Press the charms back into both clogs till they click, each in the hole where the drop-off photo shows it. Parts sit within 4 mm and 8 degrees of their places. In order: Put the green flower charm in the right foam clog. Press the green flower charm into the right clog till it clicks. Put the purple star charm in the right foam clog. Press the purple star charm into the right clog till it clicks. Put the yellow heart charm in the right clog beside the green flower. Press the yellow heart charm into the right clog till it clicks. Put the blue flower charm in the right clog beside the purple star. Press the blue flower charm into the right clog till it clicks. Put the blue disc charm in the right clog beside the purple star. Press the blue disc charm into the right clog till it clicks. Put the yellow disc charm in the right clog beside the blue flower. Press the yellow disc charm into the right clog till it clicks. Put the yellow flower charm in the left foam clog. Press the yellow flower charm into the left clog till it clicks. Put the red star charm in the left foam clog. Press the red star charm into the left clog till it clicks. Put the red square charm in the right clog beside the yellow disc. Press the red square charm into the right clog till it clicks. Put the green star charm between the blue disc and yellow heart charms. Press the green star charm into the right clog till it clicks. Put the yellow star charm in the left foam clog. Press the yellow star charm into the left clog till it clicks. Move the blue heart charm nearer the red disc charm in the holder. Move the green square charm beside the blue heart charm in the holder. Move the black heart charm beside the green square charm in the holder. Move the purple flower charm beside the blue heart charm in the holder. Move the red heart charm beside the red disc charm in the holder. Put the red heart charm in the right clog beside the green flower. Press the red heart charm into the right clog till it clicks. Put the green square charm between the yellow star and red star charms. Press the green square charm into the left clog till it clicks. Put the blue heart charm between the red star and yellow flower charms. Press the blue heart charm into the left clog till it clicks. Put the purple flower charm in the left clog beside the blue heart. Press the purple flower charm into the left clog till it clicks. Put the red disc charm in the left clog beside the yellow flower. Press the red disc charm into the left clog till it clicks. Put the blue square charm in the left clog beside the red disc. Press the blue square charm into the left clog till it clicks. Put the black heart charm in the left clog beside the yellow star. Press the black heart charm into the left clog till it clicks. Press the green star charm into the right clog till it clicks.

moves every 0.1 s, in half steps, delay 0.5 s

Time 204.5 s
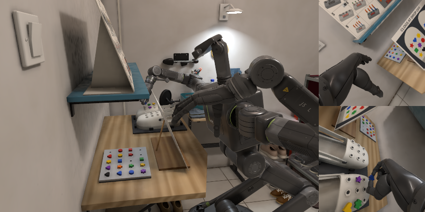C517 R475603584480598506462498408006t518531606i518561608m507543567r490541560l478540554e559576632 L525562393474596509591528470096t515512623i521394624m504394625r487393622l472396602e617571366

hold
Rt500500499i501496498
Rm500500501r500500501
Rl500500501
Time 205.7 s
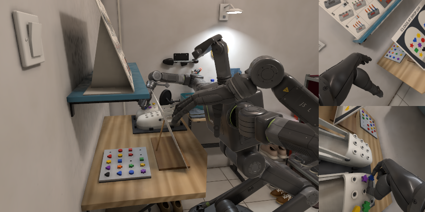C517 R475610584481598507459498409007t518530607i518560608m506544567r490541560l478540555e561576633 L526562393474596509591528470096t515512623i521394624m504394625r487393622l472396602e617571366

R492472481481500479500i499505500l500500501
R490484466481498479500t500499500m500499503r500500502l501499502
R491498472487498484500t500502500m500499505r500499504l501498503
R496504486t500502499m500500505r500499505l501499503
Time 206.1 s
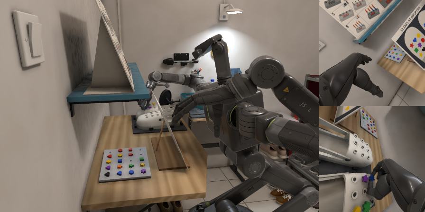C517 R475611584481598507459498409009t517529606i518561608m506544567r490541560l478540554e561576633 L526562393474596509591528470096t515512623i521394624m504394625r487393622l472396602e617571366

R501506497m500500504r500499503
R502506499r500500502l500500502
R501510502
R500516500r500500501l500500502
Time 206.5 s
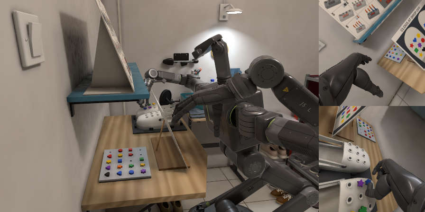C517 R474607579496600494459493409016t517525607i517567608m506544569r490541561l478540555e552576632 L525562393474596509591528470096t515512623i521394624m504394625r487393622l472396602e617571366

R500528500
R500542500
R499542498
R496538498t500497506
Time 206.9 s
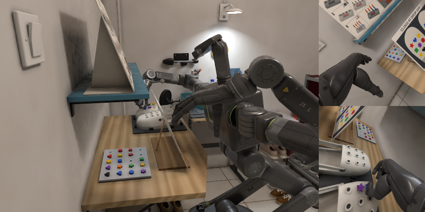C517 R474608578497600493459493409014t517526606i517567608m506543574r490540565l479539558e553576632 L526562393474596509591528470096t515512623i521394624m504394625r487393622l472396602e617571366

Rt501496507
Rt501495507
Rt501494508
R496524498t501488508i500505500
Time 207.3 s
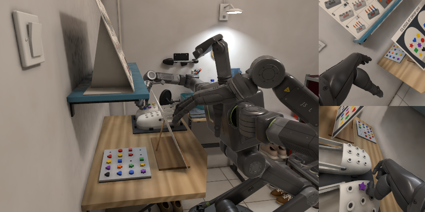C517 R474610579496600494458493409012t517529602i517567608m506543574r490540566l479539560e553576632 L526561393473596509591528470096t515512623i521394624m504394625r487393622l472396602e617571366

R496502498t500487509
R495484492496502501500t501486508
R490468485495508503500t500488506
R485460469495514510500
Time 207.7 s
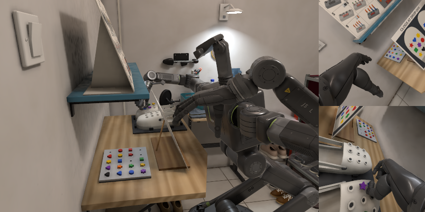C517 R474610579496600495458494409012t517529602i517567608m506543574r490540566l479539560e553576632 L526562393473596509591528470096t515512623i521394624m504394625r487393622l472396602e617571366

R476462449494522516500t499501499
R466474429494528520500t499506496
R453488418495532522500t500507496
R446502414495530522500
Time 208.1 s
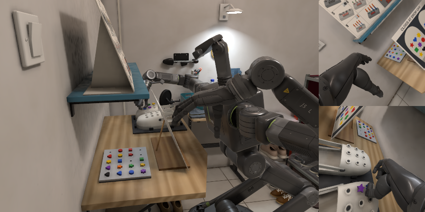C517 R473608577497600495458494409021t518522608i517572608m506543574r490540566l479539560e551576632 L525562393474596509591528470096t515512623i521394624m504394625r487393622l472396602e617572366

R437516412494526520500
R433526412495520515500
R433534412498514508500
R433540412498508501500e395514454
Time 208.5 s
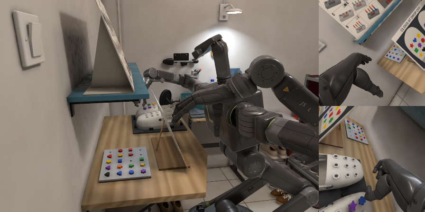C517 R468602569487599493446487417026t516517609i517572608m506543574r490540566l479539560e549576631 L526561393473596508591528470096t515512623i521394624m504394625r487393622l472396602e617571366

R436544413501502494500
R445542409503498491500
R461538401504496488500
R480530393503494486500
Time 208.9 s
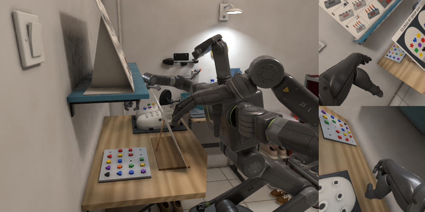C517 R456604551473596493435477428022t517521607i517572608m506543574r490540566l479539560e536577628 L526562393474596509591528470096t515512623i521394624m504394625r487393622l472396602e617571366

R495522391503492486500
R506518389500490486500e431504421
R514518390498488487500e441502421
R521516390496486486500e448506424
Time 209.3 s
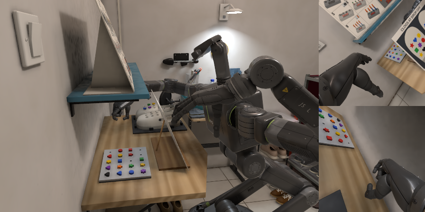C517 R443612533476597494432479430022t517521607i517572608m506543574r490540566l479539560e515580617 L525562393474596509591528470096t515512623i521394624m504394625r487393622l472396602e617572366

R525516393492484484500e455512424
R528514393491484482500
R533508394492482484500
R542506396494482487500
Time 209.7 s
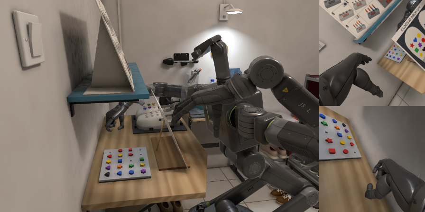C517 R442619508488599495435488425022t517521607i517572608m506543574r490540566l479539560e496583597 L525562393474596509591528470096t515512623i521394624m504394625r487393622l472396602e617571366

R544502399495484489500
R547500400498484489500e477502417
R551498399499484491500e479496413
R554496400499486491500e484496410
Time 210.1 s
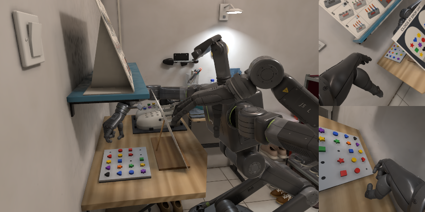C517 R446621489499600490441491420022t517521607i517572608m506543574r490540566l479539560e489584586 L525562393474596509591528470096t515512623i521394624m504394625r487393622l472396602e617571366

R553496403500486493500e491498410
R551496409500488493500
R547498422501488494500
R534504439499492496500
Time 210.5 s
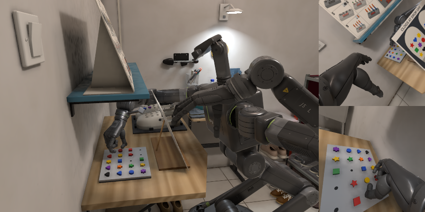C517 R456623465510599488452494412022t517521607i517572608m506543574r490540566l479539560e482586565 L525562393474596509591528470096t515512623i521394624m504394625r487393622l472396602e617572366

R525510457501494497500
R515512476
R508506490500498500500
hold
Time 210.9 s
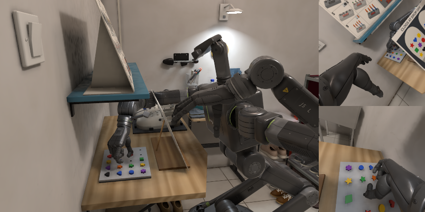C517 R466622447516598490459497409022t517521607i517572608m506543574r490540566l479539560e481585551 L525562393474596509591528470096t515512623i521394624m504394625r487393622l472396602e617571366

hold
hold
hold
hold
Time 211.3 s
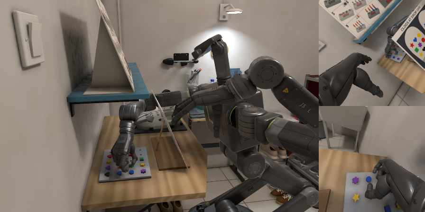C517 R471624437519598492464499407022t517521607i517572608m506543574r490540566l479539560e482587541 L525562393474596509591528470096t515512623i521394624m504394625r487393622l472396602e617571366

R503496505
hold
hold
hold
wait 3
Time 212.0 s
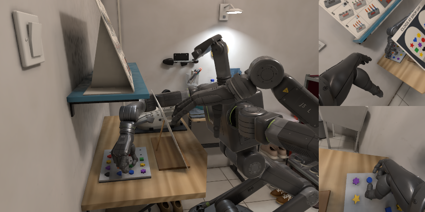C517 R471624437519598491464499407022t517521607i517572608m506543574r490540566l479539560e482587542 L525562393474596509591528470096t515512623i521394624m504394625r487393622l472396602e617571366

R503516501t500502500i500495500
R503532501497500499500
R503530501t500502500i500495500
R501514502t500503500i500495500
Rt500503500i500495500
R501502502t501504500i501495500
Rt501504500i501495500
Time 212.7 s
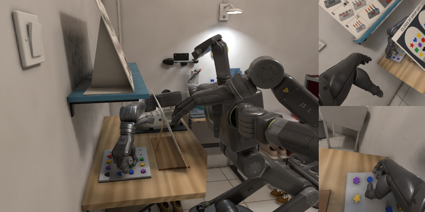C517 R472628437519598491464498407019t517523607i517569608m506543574r490540566l479539560e482589542 L525562393474596509591528470096t515512623i521394624m504394625r487393622l472396602e617571366

Rt501504500i501495500
Rt500505500i500500499
Rt500505500
Rt500505500
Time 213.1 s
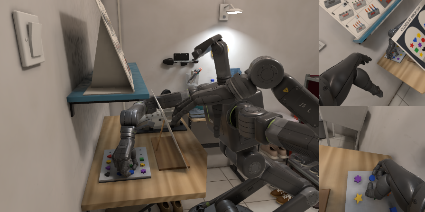C517 R472629437519598490464498407013t517525607i518563608m507543574r490540566l479539560e482590542 L525562393474596509591528470096t515512623i521394624m504394625r487393622l472396602e617571366

Rt499500500i500499500
Rt500502499i501496499m500500499r500500499l500500499
Rm500500497r500500497l501500497
R501500502t500503499i500496499
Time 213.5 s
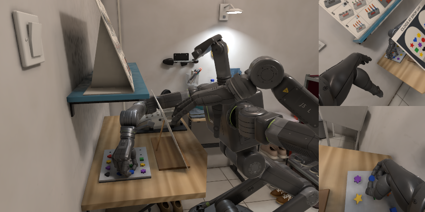C517 R472629437519598490464498407009t518528606i518561608m507543574r490540566l479539560e482590542 L525562393474596509591528470096t515512623i521394624m504394625r487393622l472396602e617571366

R501498502m500500497r500500497l501500497
R501492502m500500497r500500497
R499482503m500500497l500501498
R494470513501502502500m500500497r500501498e496478508
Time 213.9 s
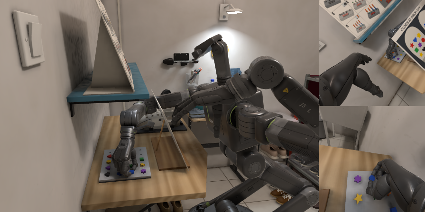C517 R472630437519598490464498407007t518530606i519561608m507544573r490540565l479539558e482590542 L525562393474596509591528470096t515512623i521394624m504394625r487393622l472396602e617571366

R485462529499502503500t500500499e494474523
R470466556499502506500r499501499
R453474581498504508500m500500501r499501500
R443484599499506510500
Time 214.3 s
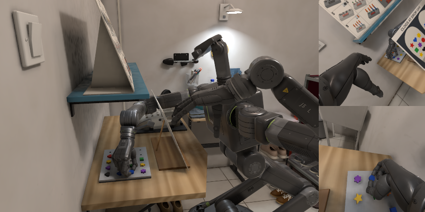C517 R471628437519598490464498407007t518531606i518561608m507544569r491540561l479539555e482590542 L525562393474596509591528470096t515512623i521394624m504394625r487393622l472396602e617571366

R442492605498506511500
R443494607498504511500e512498590
R447492609499504513500
R454486612501506516500
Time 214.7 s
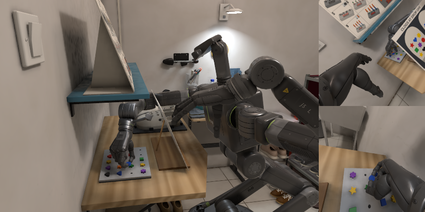C517 R467623444516598490463497407007t518530606i518561608m507544567r490541560l479540555e481586547 L525562393474596509591528470096t515512623i521394624m504394625r487393622l472396602e617572366

R462484613501508516500
R466482616501508516500
R471480617499506517500e541492592
R480480619497506517500e552492597
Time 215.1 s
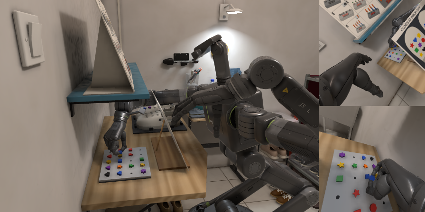C517 R453621468507599488459492409007t518530606i518561608m507544568r490541560l479540555e483586570 L525562393474596509591528470096t515512623i521394624m504394625r487393622l472396602e617572366

R489478622494506516500e563494600
R500478620491506515500e574498598
R510476620489506517500
R525472615493508514500
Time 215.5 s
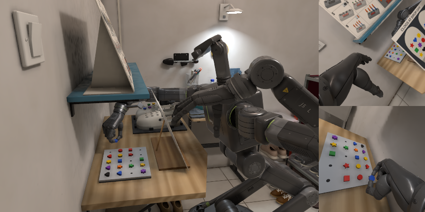C517 R446618490494599488456487411007t518530606i518561608m507544568r490541560l479540555e490585588 L525562393474596509591528470096t515512623i521394624m504394625r487393622l472396602e617572366

R540466612494510513500
R557462601498512508500
R567460595501512504500
R573460589503508501500
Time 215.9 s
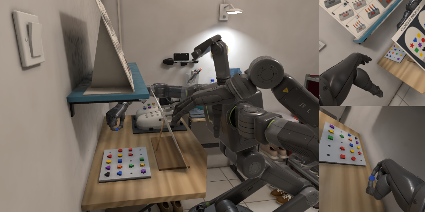C517 R444614511484597484454478414007t518530606i518561608m507544568r490541560l479540555e500585603 L525562393474596509591528470096t515512623i521394624m504394625r487393622l472396602e617572366

R574464590504504495500
R572468591505500485500t499502500i501496498
R570470593506494480500m500500499r500500499
R567476595506488472500l500501499
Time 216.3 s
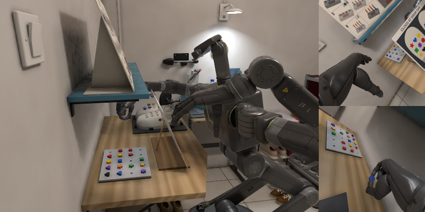C517 R452608533474595482450471418007t518530606i518561608m507544568r490541560l479540555e520582621 L525562393474596509591528470096t515512623i521394624m504394625r487393622l472396602e617572366

R565480596506484470500
R564486597504480466500e542500506
R561492596504478466500
R553498587502480470500
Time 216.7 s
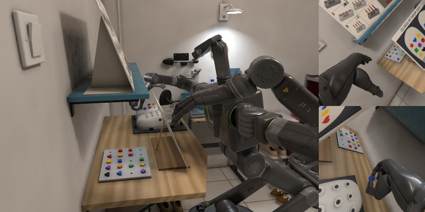C517 R467601551478597485447476419007t518530607i518561608m507544568r490541560l479540555e542577630 L525562393474596509591528470096t515512623i521394624m504394625r487393622l472396602e617572366

R544504574501482473500
R533510557502486477500
R522514538503488483500
R510510519
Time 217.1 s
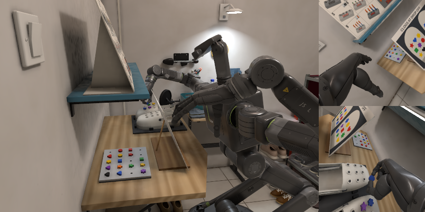C517 R483598573502599488454490412007t518530607i518561608m507544567r490541559l478541554e557575632 L526562393474596509591528470096t515512623i521394624m504394625r487393622l472396602e617572366

Rt499501499i500497498
hold
Rm500500501r500500501l501499501
Rt500501499
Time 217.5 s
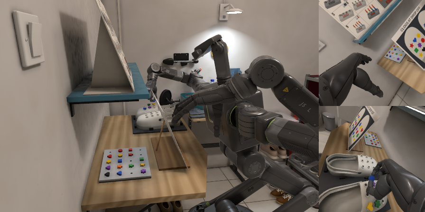C517 R491599585517598490462497407007t518530607i518561608m507544567r490541559l478541554e559574632 L526562393474596509591528470096t515512623i521394624m504394625r487393622l472396602e617572366

hold
hold
R499500498
R498500497
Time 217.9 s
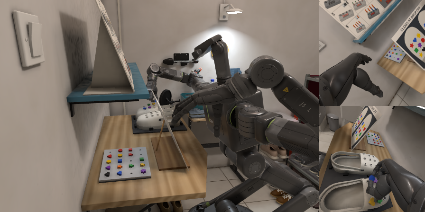C517 R491600586519598490463498407007t517530607i518561608m507544567r490541560l478541554e559574632 L526562393474596509591528470096t515512623i521394624m504394625r487393622l472396602e617572366

hold
hold
hold
hold
hold
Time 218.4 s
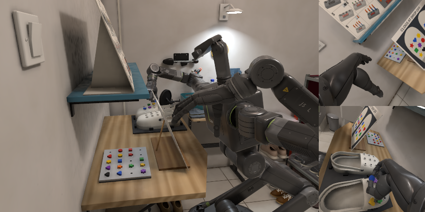C517 R491600586519598491463498407007t517530607i518561608m507544568r490541560l479540555e559574632 L526562393474596509591528470096t515512623i521394624m504394625r487393622l472396602e617572366

hold
R500520500
R501538502
R501538502
R500526500
R500514500
R500510500
